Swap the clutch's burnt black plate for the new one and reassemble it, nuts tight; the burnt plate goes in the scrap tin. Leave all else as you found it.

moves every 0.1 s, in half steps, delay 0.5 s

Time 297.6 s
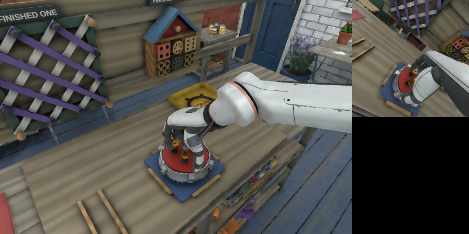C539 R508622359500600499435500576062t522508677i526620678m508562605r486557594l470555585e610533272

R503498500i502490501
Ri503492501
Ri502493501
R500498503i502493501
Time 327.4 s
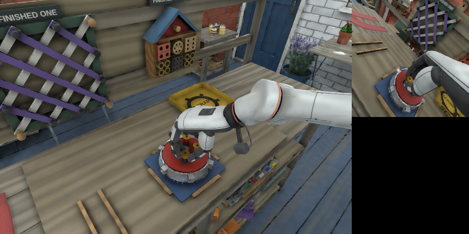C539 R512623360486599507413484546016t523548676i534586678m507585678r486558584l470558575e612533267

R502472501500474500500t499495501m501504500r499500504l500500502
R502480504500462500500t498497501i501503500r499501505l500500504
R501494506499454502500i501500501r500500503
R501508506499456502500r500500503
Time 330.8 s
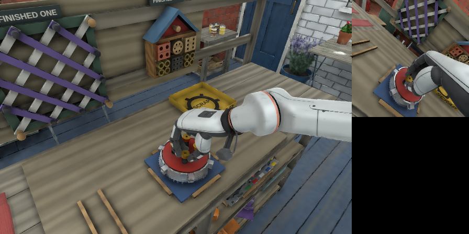C539 R512623360488599510427485567014t521550675i534585678m508585677r486558584l470558575e616534265

R500498500503542500500
R500498500503548500500
R499498502501550498500
R499498502501542498500
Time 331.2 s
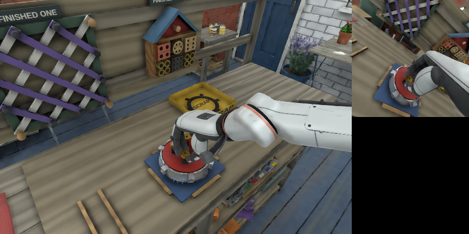C539 R512623360491599512444485581014t520550675i534585678m508585677r486560580l469559572e617534267

R500496503501532498500
R502498501500522500500
R503498503500512500500t507531487m500486494r499501499
hold
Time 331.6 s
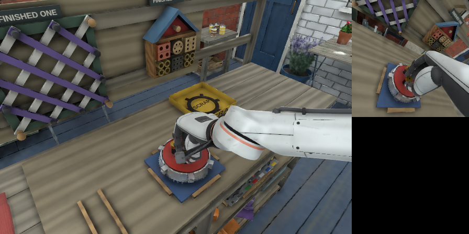C539 R511623360495599515474484595013t520550675i535585678m507584676r486560580l469560572e613533273

hold
R503496503t505521493i497489496m500491496
R503496503500502500500t501505499i499497499m500498499
R503494503t500499500i500501500m500501500
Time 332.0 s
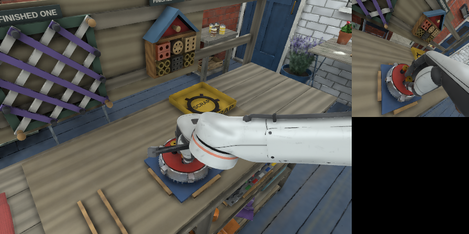C539 R511623360498599516495484599013t519550675i535584677m507584677r486560580l469560572e608533276

R503492503t500499500i500501500m500501500
R504486501500498500500t500499500i500502500m500502500
R504478501498494499500t500499500i500502500m500503500
R503472505498484499500t501497500i500505500m500504500r500499502l500499502
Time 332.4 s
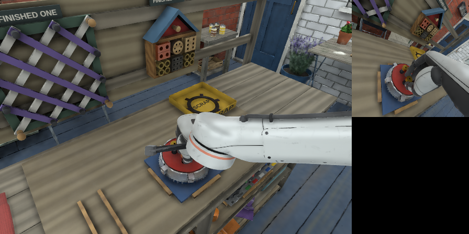C539 R511623360499599516496484599014t520549675i535584678m508584677r485561579l469560572e608532276

R502470510497472500500t502495500i499504500m501504500r501495505l501496504
R504478517494460501500i499503500r500497509l501498505
R505488522493450499500m501502501r500499505l501498508
R505494522496452499500r500500504l501499506
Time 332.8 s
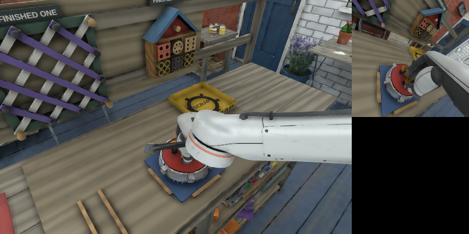C539 R511621360499599516496484599019t519546676i535587678m508586677r485561579l469560572e608533276

R506496521497458500500t500500501r500500503l501499506
R505498519497462500500l500500503
R503498518497464500500r500500503l500500502
R503498518496466499500r500500503
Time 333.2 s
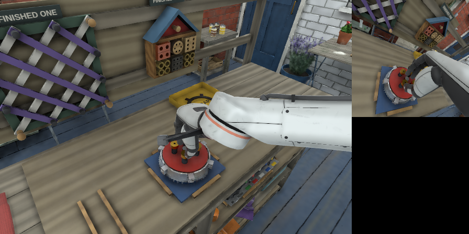C539 R512616363497599512472488595029t521541676i534591678m509591677r486557586l469557577e614533271

R503498518496466499500r500500503l501500501
R503500518497464500500
R502500520497464500500
R503500521496462499500r500500501
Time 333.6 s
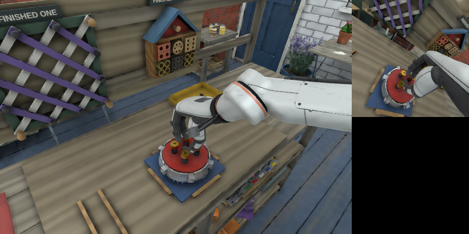C539 R512615367495600508443491582030t521541677i534591678m509592678r486557590l469556584e612533270

R502500523497460497500
R502498523497454497500
R502502523497452497500
R502506525498452496500
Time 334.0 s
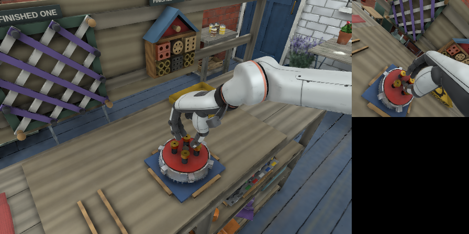C539 R512615370496600504423494564029t521541677i534591678m509592678r486557593l470556585e607533273

R502512523498456496500
R503520515497472497500
R503524505498486499500
R503520500
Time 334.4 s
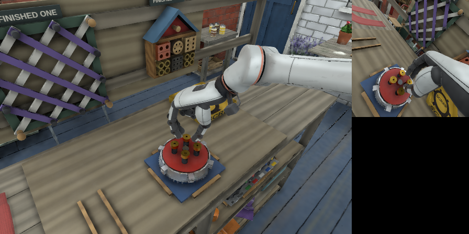C539 R513615374497600501408497540029t521541677i534591678m509592678r486557594l470556585e602532280

R503512500
R503506500500500500500
hold
hold
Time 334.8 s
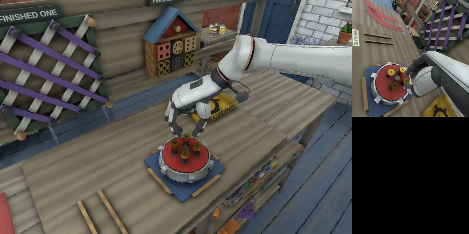C539 R513619379500600499400500510029t521541677i534591678m509592678r486557594l470556585e595534293

hold
hold
R501500498t500502500m500499500
R501502498t500506500i500496500m500495500
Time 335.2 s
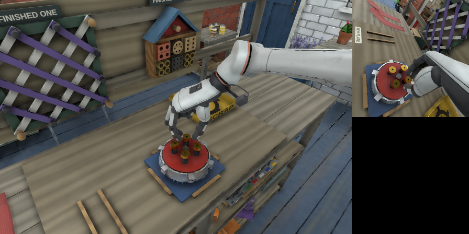C539 R513621379500600499400500508029t521541677i534591678m509592678r486557594l470556585e595534294

hold
R501500498500502500500t500506500i500496500m500495500
R501498498500512500500t500501500i500496500m500495500
R501498498500524500500i500495500m500499500
R503500497500538500500t501509497i499498499m500497498r500500499l500500499
R503500497500548500500t503524492i498493497m499491495r500501496l500500497
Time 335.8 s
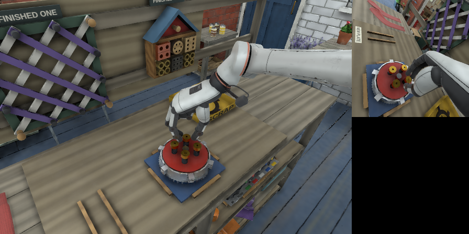C539 R513622379500600499400500508022t521545677i534589678m509588678r486557594l470556585e595534294

R503500497503552500500t505536487i497487495m499484493r500500496l501500496
R501498498503552500500t506537485i497484494m499482492r500500496l501501496
R501496498503550500500t507535486r500500496l501501496
R500498500501546498500t509534486r500500496
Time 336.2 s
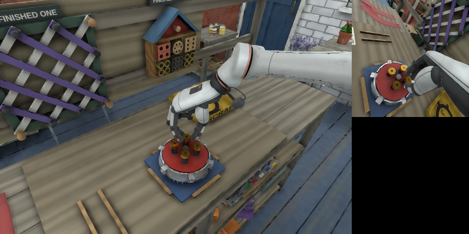C539 R513622379500600499402501521020t521545677i534586678m509586678r486557594l470556585e596534292

R500496500501544498500r500501496l500501497
R502496501501544498500r500501496l500501497
R502498501503544500500
R502498501501546498500t510534486r499501496l500501497
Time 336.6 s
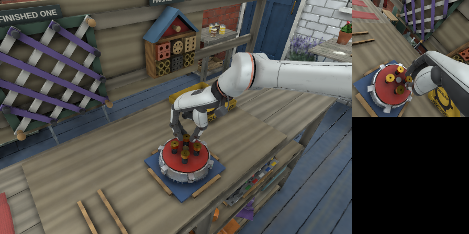C539 R514622378500600499420501560014t517550676i534585677m508585677r486557588l470557580e601532282

R502498501501550498500
R502498501501552498500
R502498501501552498500t511534486i496484494r500502498l500501498
R502496501501554498500
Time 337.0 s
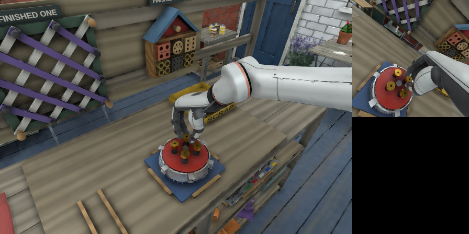C539 R513622378499600499444500583014t517550676i534585677m508585677r486558584l470558576e602532279

R502496501500554497500
R502496501500556497500
R504498501498556499500t514534486m499482491r499501499
R503498500500500500500
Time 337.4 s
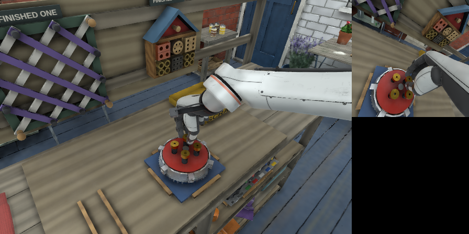C539 R513622378499600500479500598013t517550676i534585677m508585677r486559581l469559573e601532280

Rt520534486i497487495m499480490
hold
hold
Rt519534486i496486495m500481491
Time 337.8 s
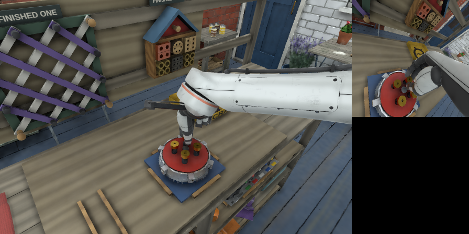C539 R512622378499600500519500598012t512551675i534583677m508587678r486560579l469560572e593533285

Rt518533487i496487495m500482492
Rt509516496i498494498m500491497
R503496500t499500500i500499500m499500500
Rt500499500i500501500m499501500
R503496500t500499499i500502499m500501499
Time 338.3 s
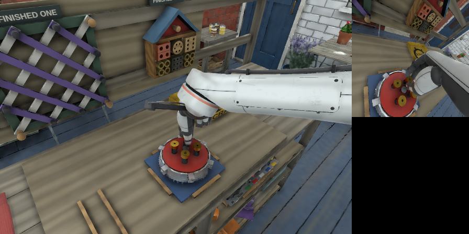C539 R512622378499600501508499600013t515550675i535583677m508586677r485561579l469560572e596533284

R504488498500500500500t501499499i500502499m500502499
R504480498500498500500t501498500i500503500m500503500
R505474497500486500500t504493501i499506501m500505500r500499502l500499502
R507474495503470500500t505494501i499506501m501503500r500497509l501497507
R509478492504456501500t505496501i499503501m501501500r500498507l501498505
R513486490504446501500l501498507
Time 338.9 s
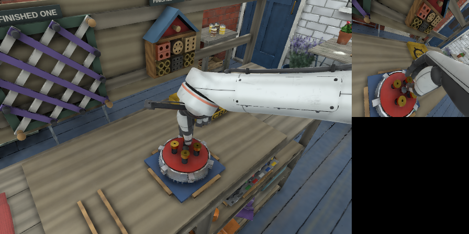C539 R512622378499600501508500600018t514547675i535585677m508588678r485561579l469560572e596533284

R516492487503444503500t502500500r501498505l501499506
R516496487503448503500
R515498489505452504500t501500500r500498504
R512500489503456505500r500500503l501500502
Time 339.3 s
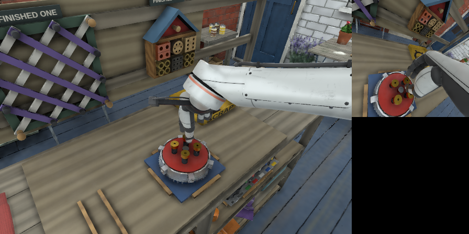C539 R513617378499600501497499600028t517542676i534591677m508593677r485559582l468558575e599532281

R512500492502460504500i500501500
R511500493502462504500r500501502
R509500492502462504500
R510498491502464504500
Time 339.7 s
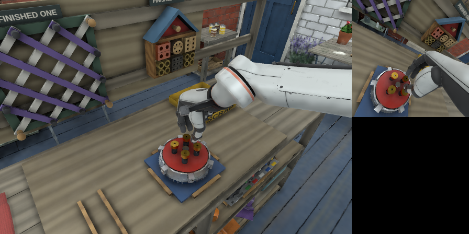C539 R516615375498600504453495588029t521541676i534591678m509592678r486556591l470556583e609533272

R512500492500462503500
R512500492499460504500
R511502493499458504500
R512500492501456506500
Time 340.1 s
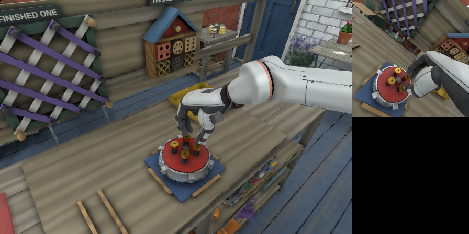C539 R518615373494600506429492570030t521541676i534592678m509592678r486556593l470556585e610533270

R512506492501450506500
R511512493498446506500
R508520496496454505500
R504526498497470503500
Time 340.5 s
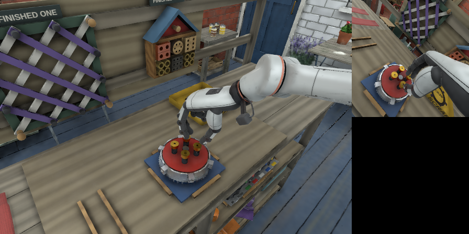C539 R520615371491599505412489546030t521541676i534592678m509592678r486557594l470556585e607533271

R503524497499484502500
R501518498497492500500
R503512500
hold
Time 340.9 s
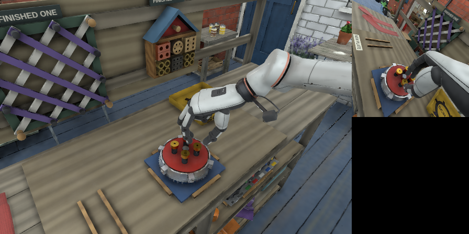C539 R521616370486599503402486515030t521541676i534592678m509592678r486557594l470556585e604532277

R501500498
hold
hold
R501500498i500499500
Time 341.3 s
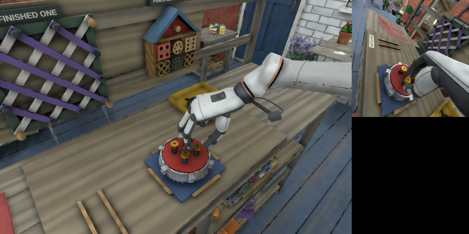C539 R522621369484599500401484499030t521541676i534592678m509592678r486557594l470556585e601533284

R501502498t500504500i500495500m500496500
hold
R501500498500502500500t500504500i500495500m500496500
R501500498500512500500t500504500i500495500m500496500
R503498497500526500500t500504500i499500500m500496500
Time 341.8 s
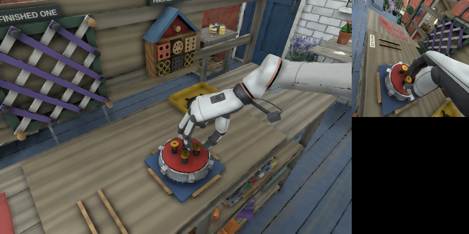C539 R522622369485599499401485499030t521541676i534592678m509592678r486557594l470556585e601533284

R503498497502540501500t500499500m500496500
R501500496503548500500t501505499i499495499m500498499l500500499
R501500496501552498500t503519494i499487496m500492496r500501497l500500497
R501498496501552498500t504532488i498481494m499486493r500500496l501500496
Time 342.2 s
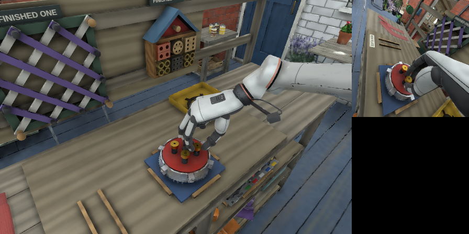C539 R522622369485599499401485501021t521545676i534588678m509588678r486557594l470556585e601533284

R503498497503546500500t505535486i497480493m499484493r500500496
R503498497503538500500i496480493m499484493r500500496l501501496
R500498497503534500500r500500496
R501498498501530498500r500500496l500501497
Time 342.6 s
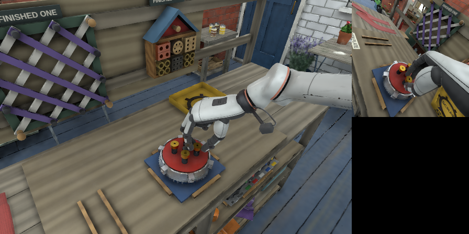C539 R522623369486599504408485536017t520547676i534586678m509585678r486557593l470556584e607533271

R501498498501528498500r500501496l500501497
R501498498500526500500
R501498498500526500500t505533487r499501496l500501497
R501498498501526498500
